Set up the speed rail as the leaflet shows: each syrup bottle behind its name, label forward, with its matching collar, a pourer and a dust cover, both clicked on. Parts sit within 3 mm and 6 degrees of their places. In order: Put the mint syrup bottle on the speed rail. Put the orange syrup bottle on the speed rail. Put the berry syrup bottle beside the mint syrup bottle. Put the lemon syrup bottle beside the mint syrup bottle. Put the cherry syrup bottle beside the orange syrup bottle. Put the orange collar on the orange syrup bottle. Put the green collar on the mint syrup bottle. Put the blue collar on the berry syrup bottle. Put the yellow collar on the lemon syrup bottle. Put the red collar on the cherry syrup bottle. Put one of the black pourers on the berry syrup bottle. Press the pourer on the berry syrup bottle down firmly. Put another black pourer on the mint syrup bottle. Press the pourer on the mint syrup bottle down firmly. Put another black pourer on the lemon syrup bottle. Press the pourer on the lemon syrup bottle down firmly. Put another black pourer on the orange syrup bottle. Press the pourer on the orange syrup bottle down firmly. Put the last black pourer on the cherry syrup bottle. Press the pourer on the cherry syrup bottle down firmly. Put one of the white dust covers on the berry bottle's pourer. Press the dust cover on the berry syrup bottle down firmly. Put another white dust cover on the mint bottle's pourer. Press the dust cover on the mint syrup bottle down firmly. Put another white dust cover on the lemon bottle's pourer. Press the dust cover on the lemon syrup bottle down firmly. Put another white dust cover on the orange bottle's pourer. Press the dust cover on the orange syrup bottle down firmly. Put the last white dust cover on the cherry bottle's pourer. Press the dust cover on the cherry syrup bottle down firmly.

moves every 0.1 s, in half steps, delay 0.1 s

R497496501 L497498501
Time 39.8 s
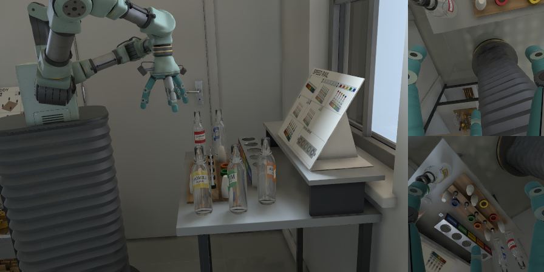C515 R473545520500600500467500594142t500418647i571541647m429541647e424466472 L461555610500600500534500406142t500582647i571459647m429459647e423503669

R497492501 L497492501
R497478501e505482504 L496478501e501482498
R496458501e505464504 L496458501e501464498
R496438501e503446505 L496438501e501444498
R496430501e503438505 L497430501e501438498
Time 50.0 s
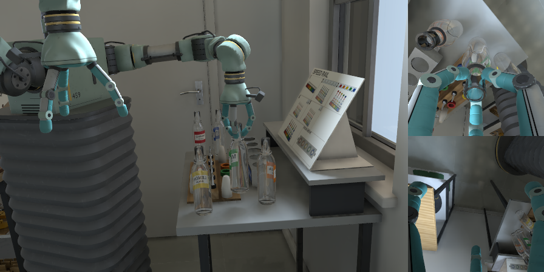C515 R442528410500600500535500594142t500418647i571541647m429541647e374449405 L527564505500600500476500403021t500519646i517490646m486492646e505502573

L548462640500468500500
L548470642499468502500
L548476642500468500500
L548480642500468500500
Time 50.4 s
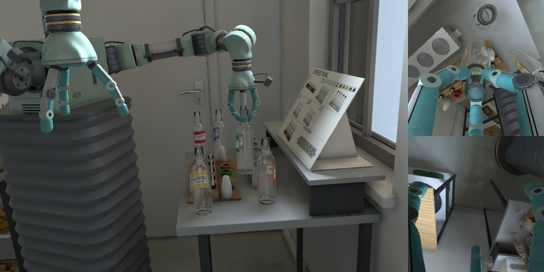C515 R442528411500600500535500594142t500418647i571541647m429541647e374449405 L535559526500600499493499400020t500519646i517491646m486492646e503499590

L550484643502466501500
L550484643500466500500
L548488640500468500500
L546492633500468500500
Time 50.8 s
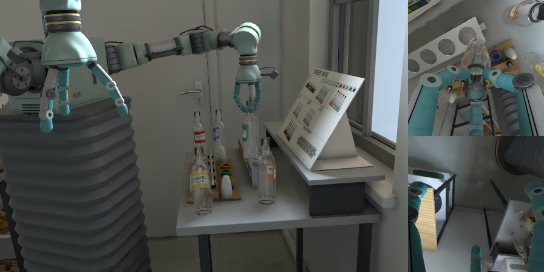C515 R442528411500600500535500594142t500418647i571541647m429541647e374449405 L543557548500600499511499401020t500519646i517491646m486492646e500498605

L541496619500474500500
L534500600500478500500
L523510571
L513518544503492499500
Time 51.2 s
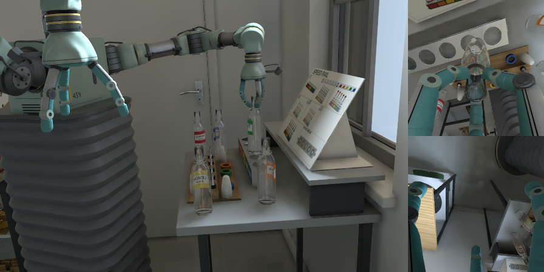C515 R442528411500600500535500594142t500418647i571541647m429541647e374449405 L549558565500600499524499403020t500519646i517491646m486492646e496499613

L503518522
L499510508
hold
hold
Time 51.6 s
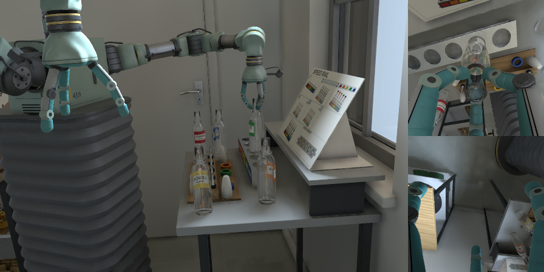C515 R442528411500600500535500594142t500418647i571541647m429541647e374449405 L550561568500600500526500403020t500519646i517491646m486492646e496500614

hold
hold
Li484511491m514509492
L497496497
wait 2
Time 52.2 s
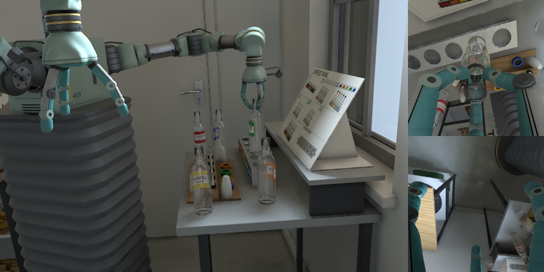C515 R442528411500600500535500594142t500418647i571541647m429541647e374449405 L550561568500600500526500403020t500519646i517491646m486492646e496500614

L496494499
hold
hold
L497508503
L496522507
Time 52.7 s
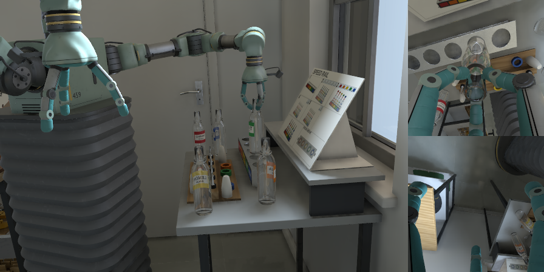C515 R442528411500600500535500594142t500418647i571541647m429541647e374449405 L550560568500600500525500403020t500519646i517491646m486492646e496500614

L496536507
L496544505
L497560501
L496572501
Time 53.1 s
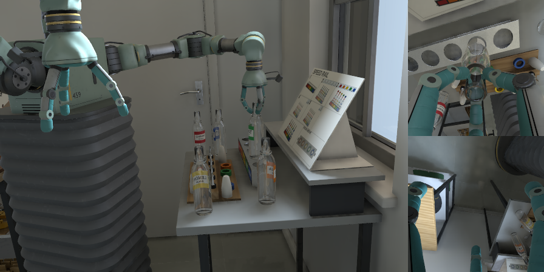C515 R442528411500600500535500594142t500418647i571541647m429541647e374449405 L549566568500600500526500403020t500519646i517491646m486492646e496504615

L496572501
L496560501
L498538499
hold
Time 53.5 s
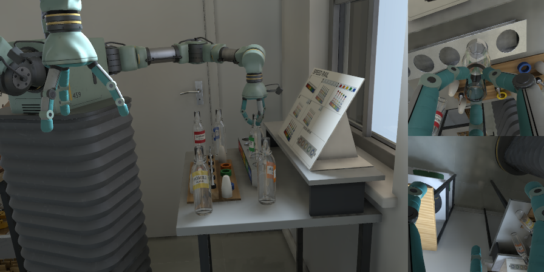C515 R442528411500600500535500594142t500418647i571541647m429541647e374449405 L549578568500600500525500403021t500519646i517491646m486492646e496510615

hold
hold
hold
L496496501t500490496i488509494m510507495
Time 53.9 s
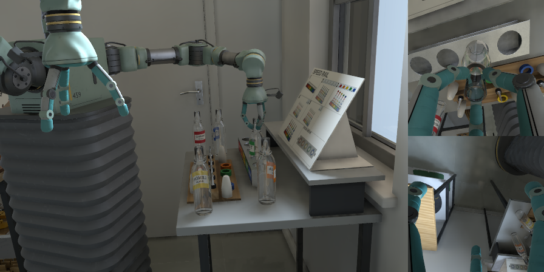C515 R442528411500600500535500594142t500418647i571541647m429541647e374449405 L549579568500600500526500403021t500519646i517491646m486492646e496510614

Lt500497498i496503498m504502498
Lt500501500i501500500m499500500
L497496501t500502500i502499500m498499500
Lt500503500i502498500m497498500
